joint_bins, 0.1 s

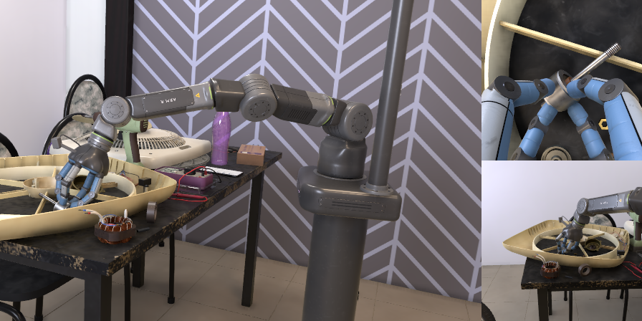R joints -35 75 -36 35 -128 -52 -72, 728 364 43, 35 33 -88, -11 -92 -38, 26, tips 0 -21 146, 18 0 145, 0 21 146, -17 0 145. Camera 251 1502 426, 5 -98 -21, -99 -7 8

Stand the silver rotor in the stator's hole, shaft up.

123 122 129 142 129 137 122 18 128 129 127 127 128 127 128 127 127 129 128 127
